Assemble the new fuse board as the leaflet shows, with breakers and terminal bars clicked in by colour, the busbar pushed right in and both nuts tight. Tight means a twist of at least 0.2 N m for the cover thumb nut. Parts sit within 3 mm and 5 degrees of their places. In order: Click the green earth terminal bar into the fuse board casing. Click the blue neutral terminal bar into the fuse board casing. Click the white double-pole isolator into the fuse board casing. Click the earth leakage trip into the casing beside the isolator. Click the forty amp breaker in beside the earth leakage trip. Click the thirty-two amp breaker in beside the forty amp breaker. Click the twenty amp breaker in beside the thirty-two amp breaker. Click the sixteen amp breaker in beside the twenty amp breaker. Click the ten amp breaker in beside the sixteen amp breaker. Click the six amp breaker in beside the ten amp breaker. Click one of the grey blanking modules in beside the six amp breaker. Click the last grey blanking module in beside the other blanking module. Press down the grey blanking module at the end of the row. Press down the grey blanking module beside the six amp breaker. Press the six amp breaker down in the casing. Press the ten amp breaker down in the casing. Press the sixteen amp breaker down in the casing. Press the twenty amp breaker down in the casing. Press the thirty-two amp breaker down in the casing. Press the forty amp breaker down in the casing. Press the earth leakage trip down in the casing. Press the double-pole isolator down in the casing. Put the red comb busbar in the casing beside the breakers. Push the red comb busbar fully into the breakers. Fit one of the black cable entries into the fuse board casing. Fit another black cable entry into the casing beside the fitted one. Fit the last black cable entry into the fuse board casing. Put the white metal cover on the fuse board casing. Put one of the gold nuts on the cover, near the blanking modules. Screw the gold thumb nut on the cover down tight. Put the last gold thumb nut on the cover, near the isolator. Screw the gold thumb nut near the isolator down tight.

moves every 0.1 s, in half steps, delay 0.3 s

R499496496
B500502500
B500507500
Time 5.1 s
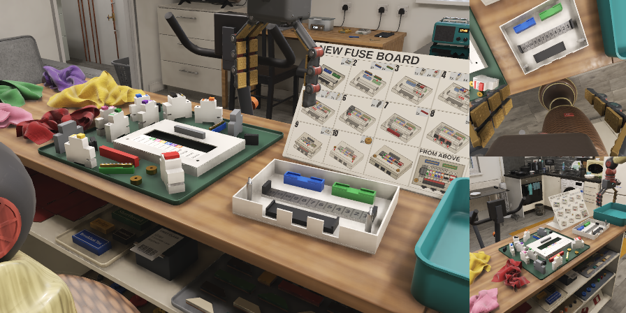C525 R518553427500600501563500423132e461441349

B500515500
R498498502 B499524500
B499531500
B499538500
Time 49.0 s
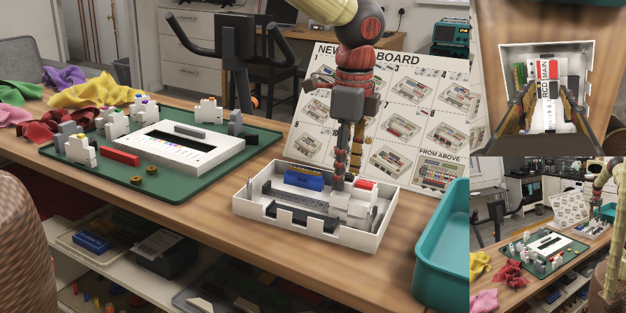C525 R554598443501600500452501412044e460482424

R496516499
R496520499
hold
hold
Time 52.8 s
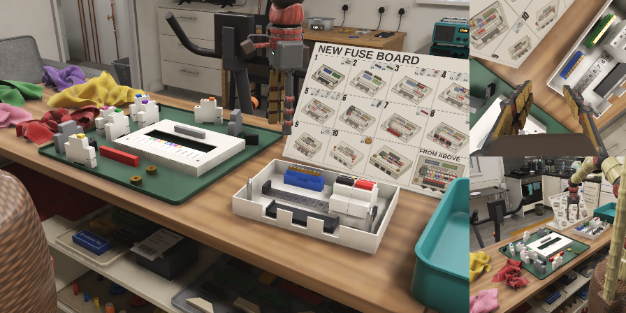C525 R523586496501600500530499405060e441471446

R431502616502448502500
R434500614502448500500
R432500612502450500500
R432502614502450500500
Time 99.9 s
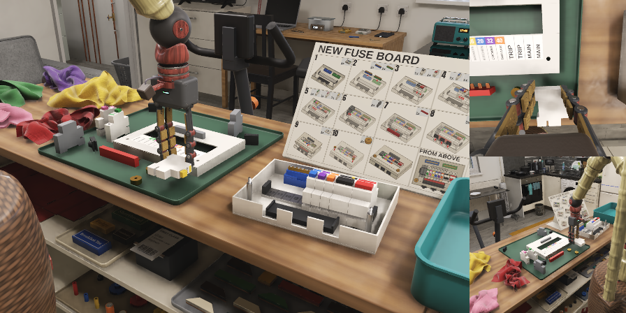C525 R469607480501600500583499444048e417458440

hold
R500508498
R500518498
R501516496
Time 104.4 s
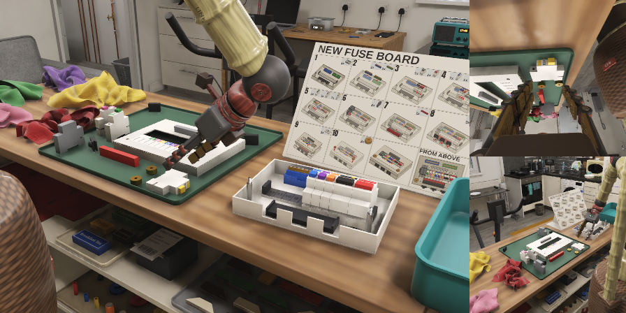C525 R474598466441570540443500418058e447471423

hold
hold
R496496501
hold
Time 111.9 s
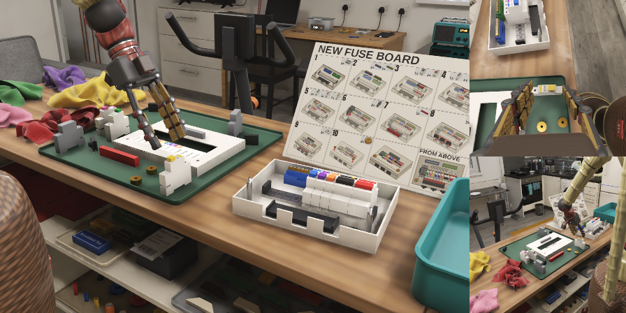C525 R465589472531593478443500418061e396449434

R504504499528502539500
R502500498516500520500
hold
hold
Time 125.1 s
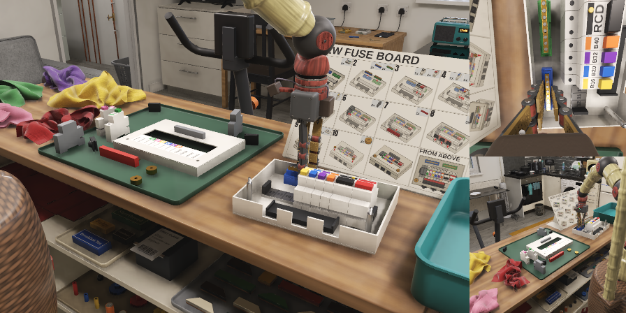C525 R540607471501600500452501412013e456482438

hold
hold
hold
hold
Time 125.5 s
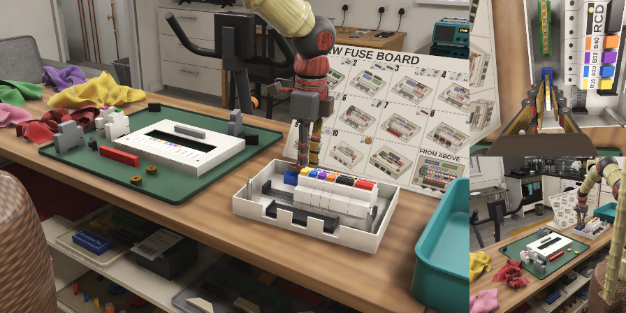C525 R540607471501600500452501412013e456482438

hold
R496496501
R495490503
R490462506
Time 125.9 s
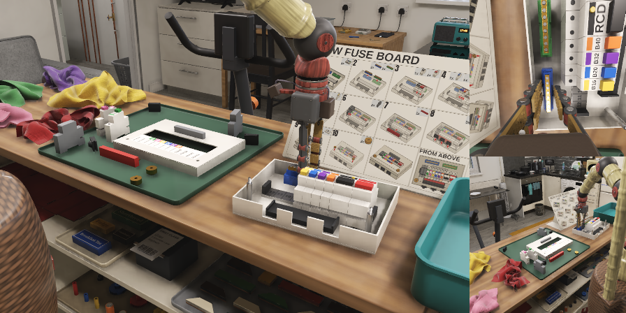C525 R540608471501600500452500412024e456482438

R479432514500502500536
R446416533
R410428554500504500500
R388454571500504500500
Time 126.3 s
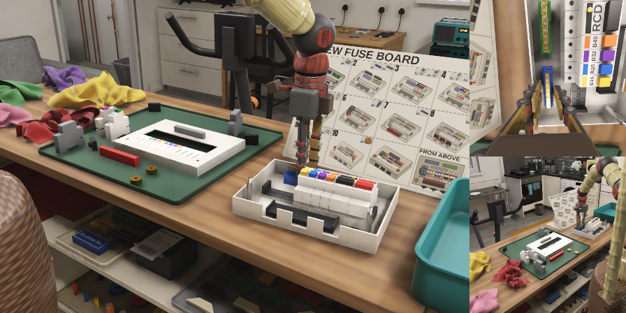C525 R539601472501600500452501412024e453478438

R380478578500506502500
R378494579500506502500
R378496579500506502500
R378496578500506502500
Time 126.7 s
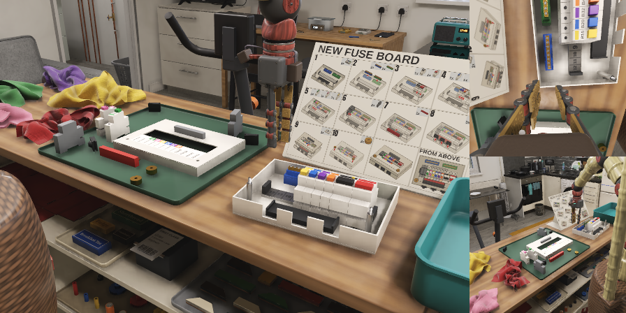C525 R518591485501600500449501414038e439467442

R376496577500506502500
R376496577
R378496578502504502500
R380496578502506502500
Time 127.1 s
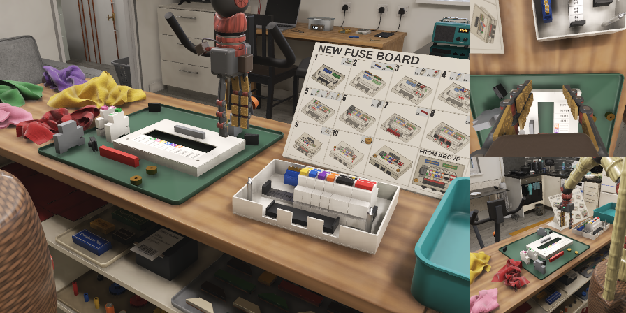C525 R490591503501600500445500416060e425461448

R381496576502506502500
R379496576502506502500
R379494576502506502500
R378494578502506502500
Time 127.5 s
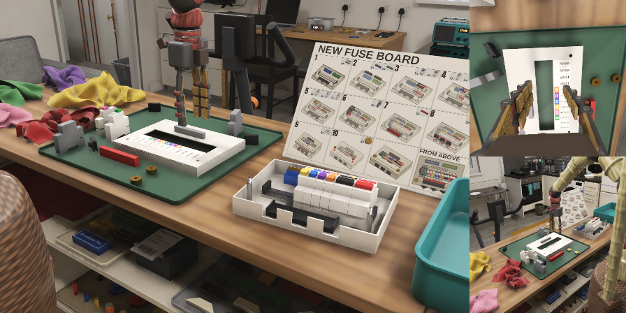C525 R466591519501600500442500418060e414458453

R378496578500506502500
R380496578500506502500
R380496578502506502500
R380496578
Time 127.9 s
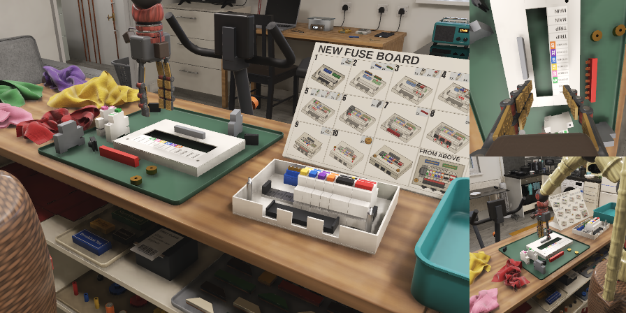C525 R444590533501600499439500421060e403458460

R381496574502504502500
R397496565502506502500
R419496552
R455496529
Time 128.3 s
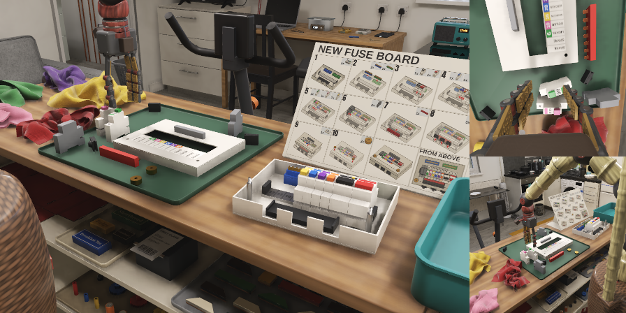C525 R420590549501600499436500423060e393460467

R484496509
hold
hold
hold
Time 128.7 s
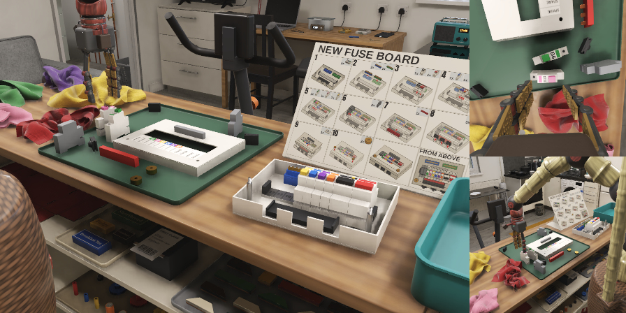C525 R408590556500600499435500424060e389461471

hold
hold
R501498496
hold
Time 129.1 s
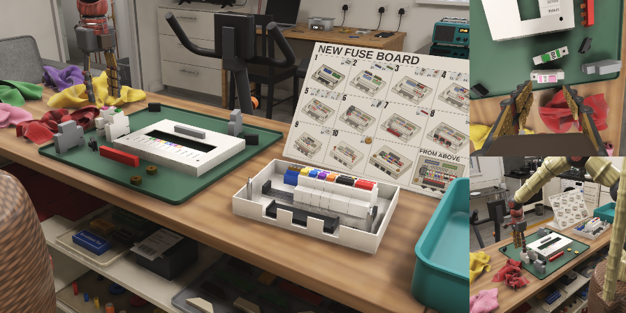C525 R409590556499600500435499424060e389461471

hold
hold
R501518496
R503540495
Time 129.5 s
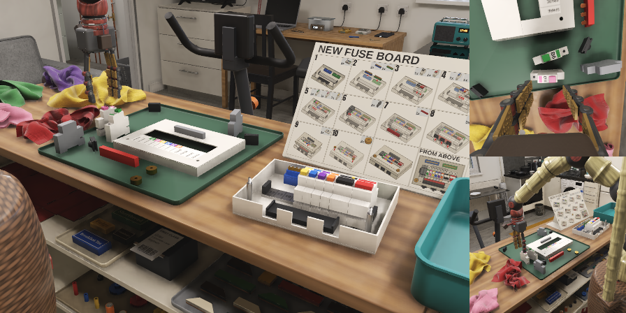C525 R409590556499600500435499424060e389461471

R503550495
R503538497500500498470
R501520496
hold
hold
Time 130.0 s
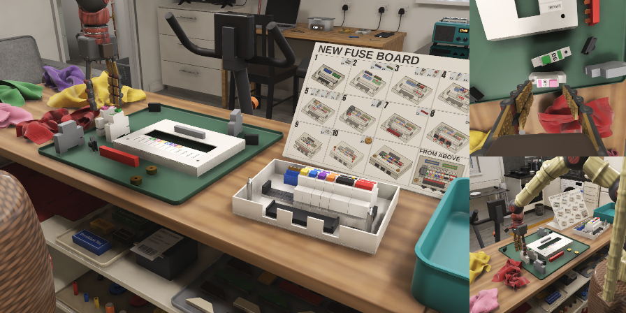C525 R409598556499600499435499424060e390465475

hold
hold
hold
hold
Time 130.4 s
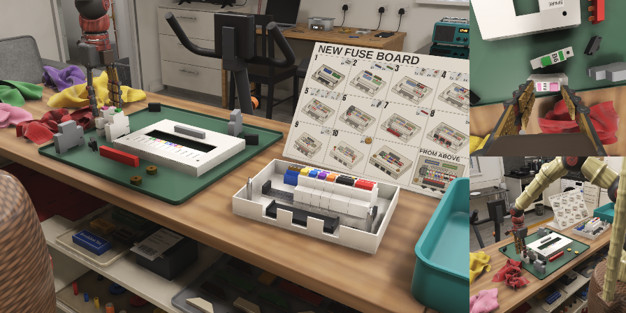C525 R409600556500600500435500424046e390465475

hold
hold
R500492498
R500464498
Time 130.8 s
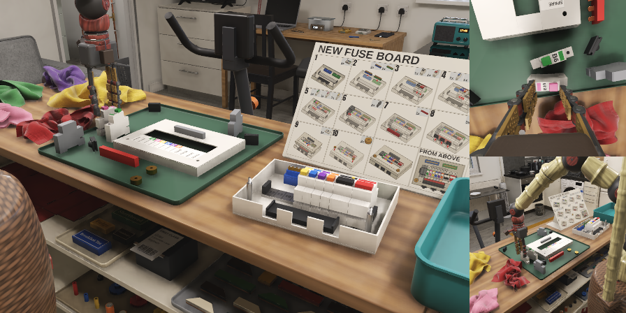C525 R409600556500600500435500424044e390465475

R501428496
R511390488
R527380471
R556398449500498502500
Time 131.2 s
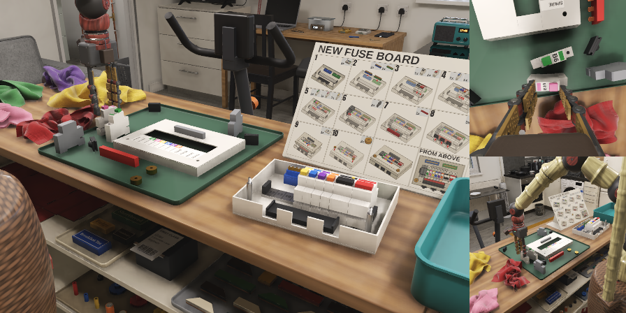C525 R409596556500600500435500424044e390462472

R583432428498496502500
R601472416498494502500
R606494411498494500500
R605508406498494498500
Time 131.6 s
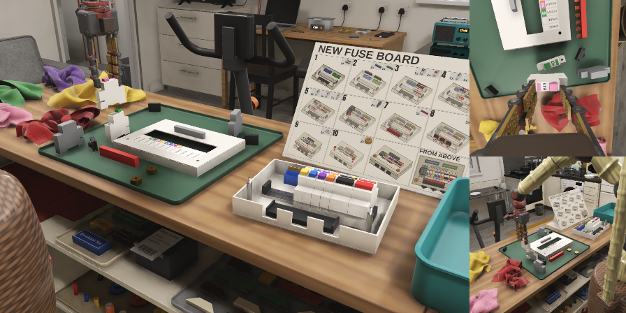C525 R417575549500600501436501423044e391453459

R605510406498496498500
R605508406498496498500
R607508407498494498500
R607508407498494498500
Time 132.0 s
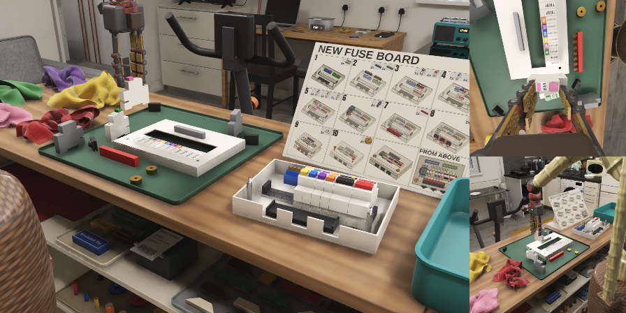C525 R441575529499600501439500421044e398451450

R607510407498494498500
R607510407498494498500
R607510407498494498500
R607508407500494498500
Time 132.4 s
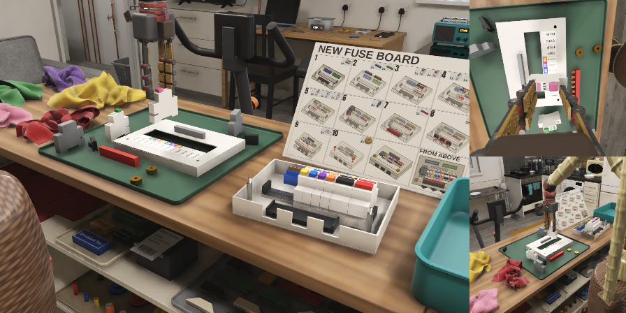C525 R460577514500600501442500419044e406451444

R607508407
R605510406498496500500
R607512407498494498500
R607510407498494498500
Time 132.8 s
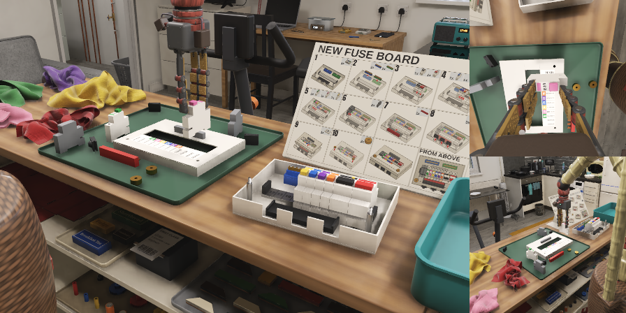C525 R482579496500600501445501416044e415452439

R607510407498494498500
R606510409498494498500
R604514408498494498500
R599524415498496498500
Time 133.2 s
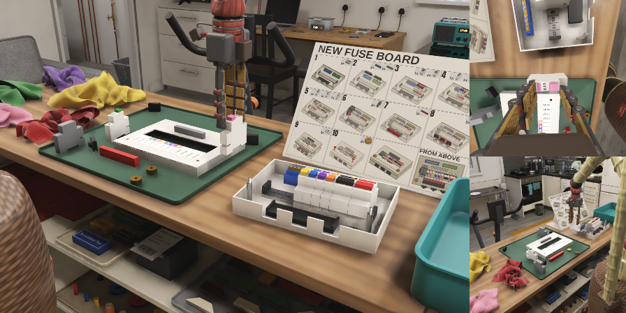C525 R504581478500600501448501415044e427457434

R584538426498496498500
R554544452
R521540480
R498522498
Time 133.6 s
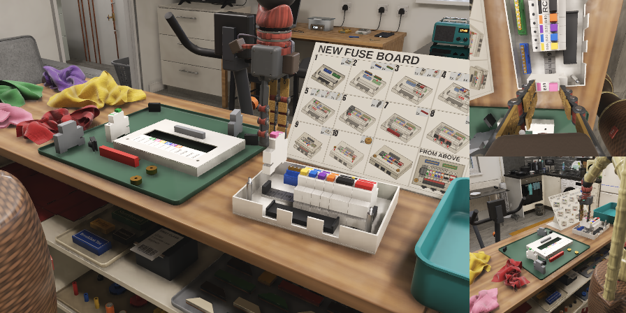C525 R524585460500600501451501413044e440464429

R493506503
hold
hold
R500498498
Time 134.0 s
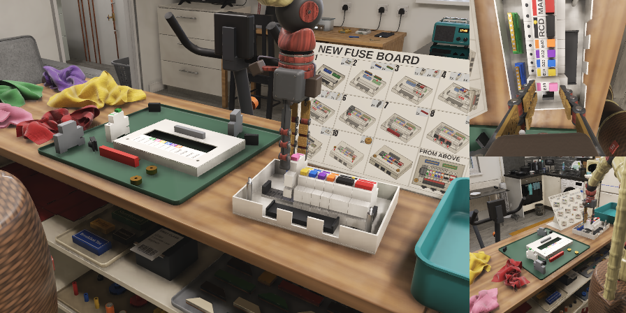C525 R529593456501600500452500412044e443467429

hold
R498498500
R500506500
R502518500
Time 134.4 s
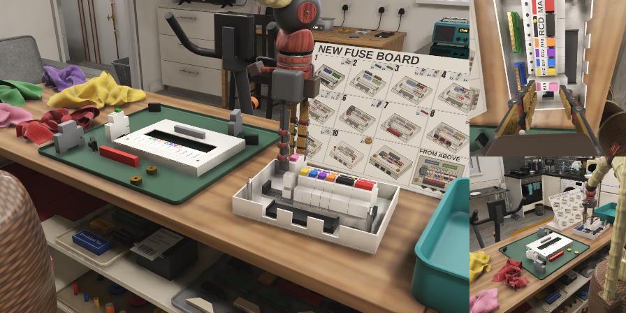C525 R530593456501600500452501412044e444467429

R504522499
R502518498
R498510498
R497506497
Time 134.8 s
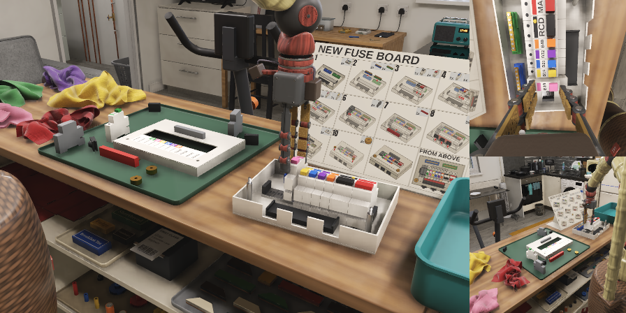C525 R530596456501600500452500412044e446469429

R496510499
R498512500
R498516502
R498522500
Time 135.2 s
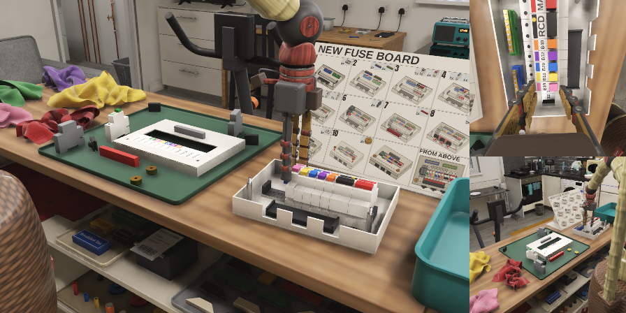C525 R531599456501600500452501412044e447470429

R498522500
R498520500500500500500
R498512500
R498506500
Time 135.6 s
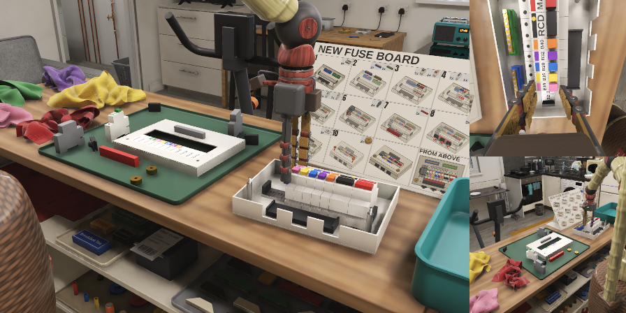C525 R530599456501600500452500412044e447471430

R498504500
hold
hold
R498498500
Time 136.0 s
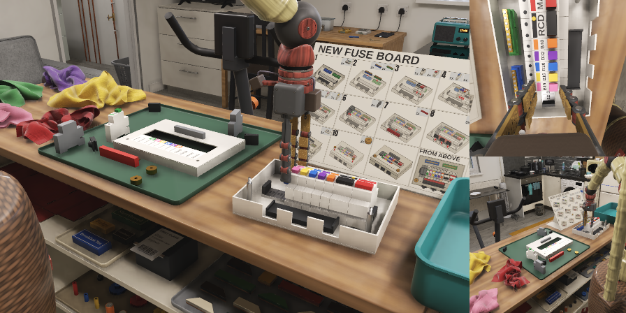C525 R530599456502600500452500412044e447471430

R498492500
R498490500
hold
hold
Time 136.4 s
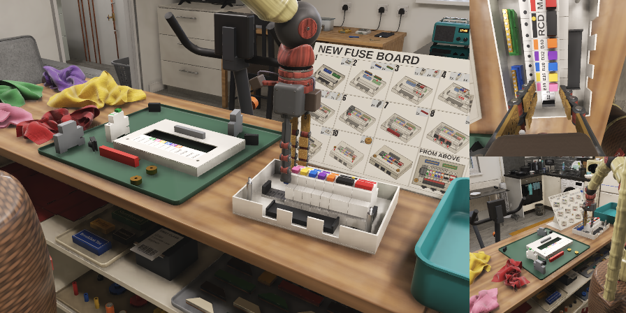C525 R530599456502600500452500412044e447471430

R498496500
R498502500500500500512
hold
hold
hold
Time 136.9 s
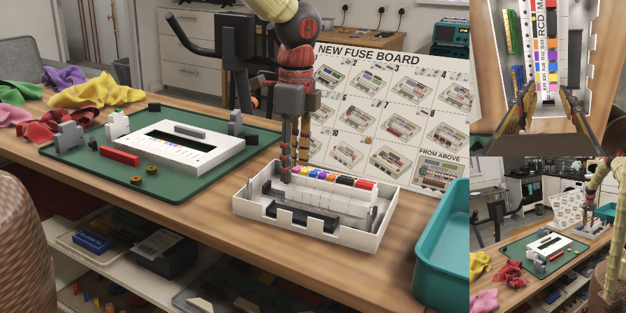C525 R530599456501600500452500412044e447470430

R498502500
hold
R491494502500500500504
R474484517
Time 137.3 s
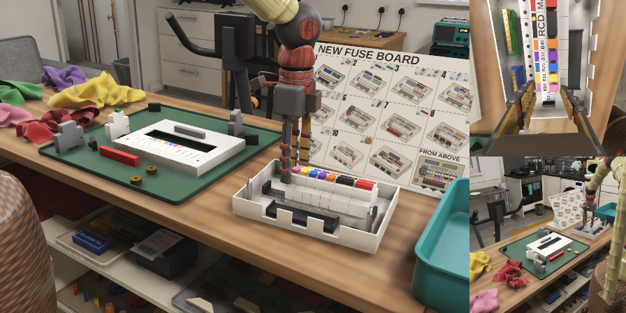C525 R531600456501600500452500412055e447471430

R453474537500498500500
R425474561
R404480575
R394488583500498502500
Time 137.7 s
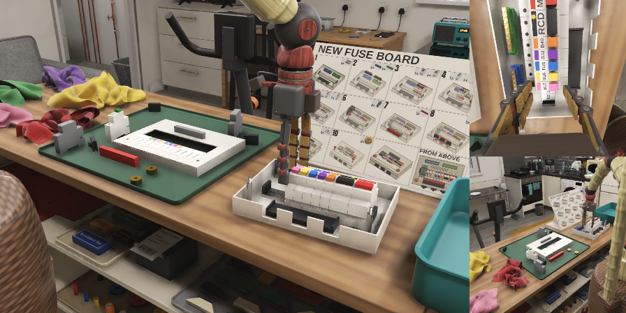C525 R528599458501600500452500412060e444468431

R393488585
R394492583502498502500
R394490583502498502500
R396490583
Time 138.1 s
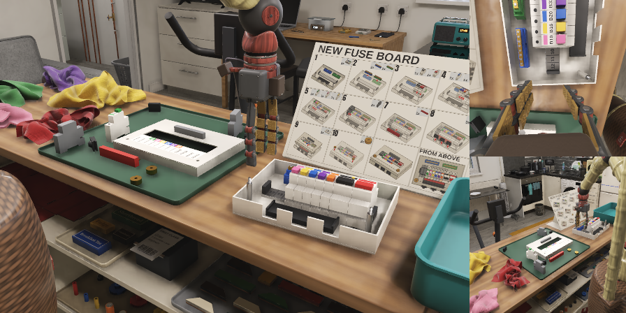C525 R509595473502600499453500412060e432462437

R396490583500496502500
R396492583
R396492583
R396490583502498502500
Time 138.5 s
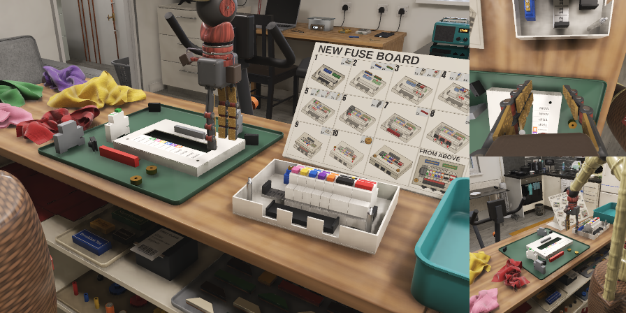C525 R488594490501600499454500411060e420458443

R396490581
R396490581503498503500
R396490581
R396490581502498502500
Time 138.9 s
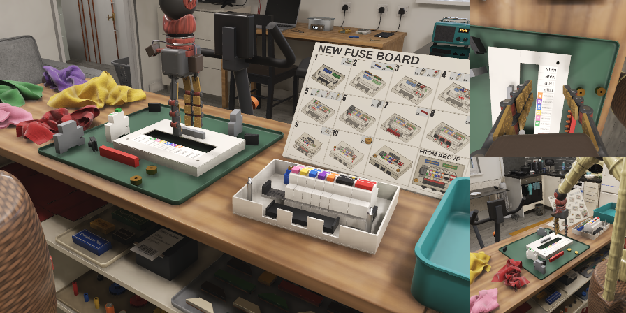C525 R467593507501600499456499410060e410456449

R397490584
R397490584502498502500
R400492582
R413492569502498502500
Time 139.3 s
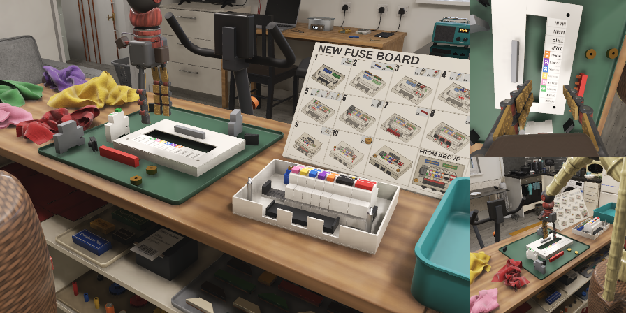C525 R445591524501600499457500410060e402456456

R431492552
R461494528
hold
R500496498
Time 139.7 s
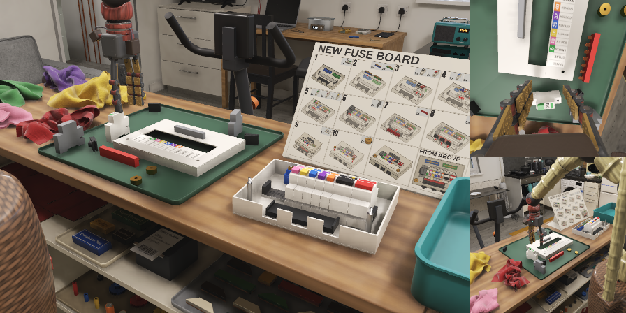C525 R425590541501600499458499409060e395458462

R502496498502498500500
Re504496511
hold
hold
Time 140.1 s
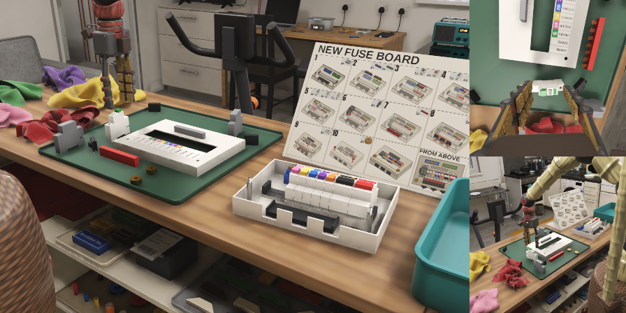C525 R423590542500600499458499409060e394458463

hold
R499496496
hold
R499496494
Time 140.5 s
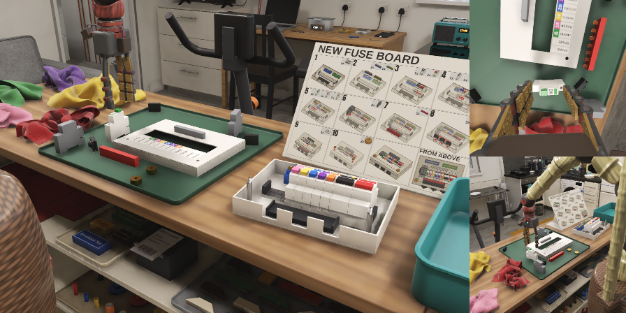C525 R423590543500600500459500409060e394457463

hold
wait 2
R501520496
R501542496
R499550496
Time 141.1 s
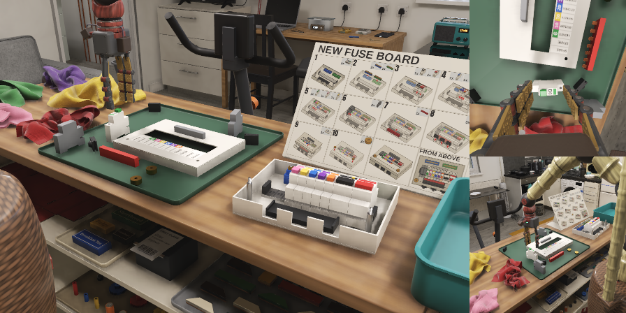C525 R423590542500600500459500409060e394457463

R500536500502502500470
R499520496
hold
hold
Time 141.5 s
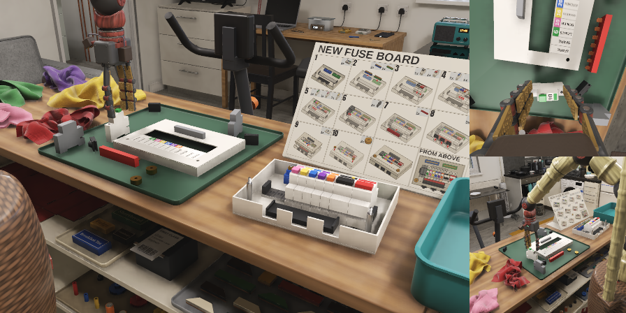C525 R423598542500600500459500409060e396461467

hold
hold
hold
hold
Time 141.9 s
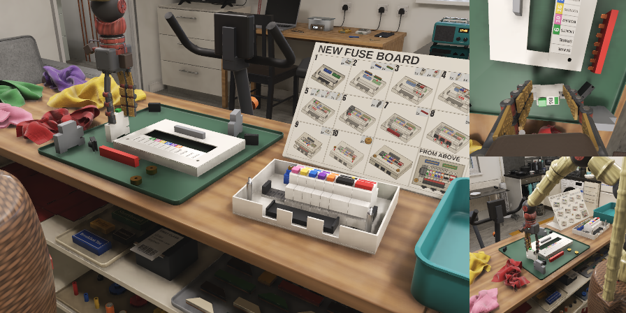C525 R423600542500600500458500409051e396461467

hold
hold
R501490496500498500500
R506462493500494500500
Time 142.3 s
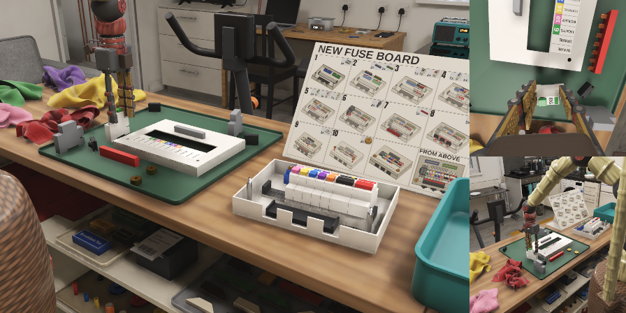C525 R423600542500600500458500409044e396461467

R518432483500484500500
R548418457500458500500
R579428429500432500500
R601454414500414502500
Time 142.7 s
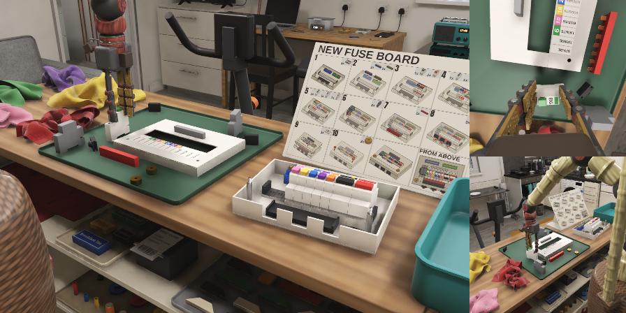C525 R424596542500600500461500408044e396458464

R611480408498406500500
R613496406498404500500
R611498406498402498500
R611496406500402498500
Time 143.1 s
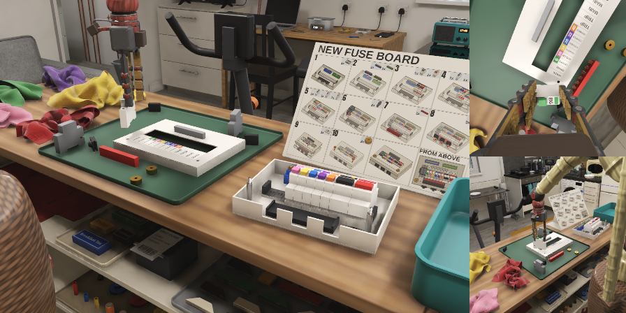C525 R443584525499600501518501402044e401453452

R611496404500402498500
R613496404498402498500
R613498404498402498500
R613498406498402498500
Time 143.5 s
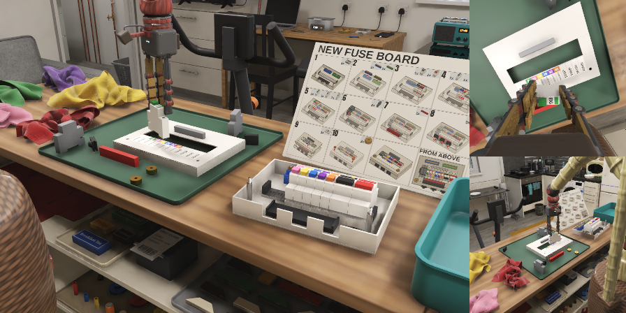C525 R463584509500600501570501429044e409452444

R613498404498402498500
R613498404498402498500
R611500404498404498500
R611500404500404498500
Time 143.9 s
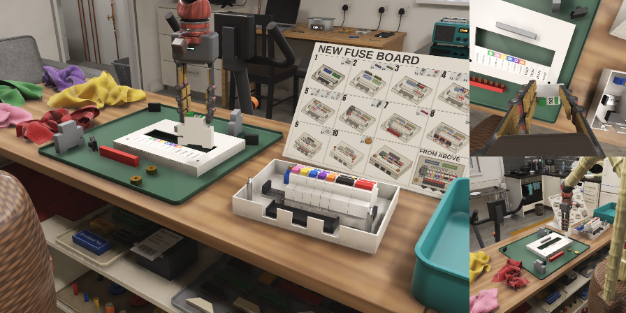C525 R486584491500600501599500489044e419454438

R611502406500404498500
R608512409498406498500
R595526421498416498500
R561538448498446498500
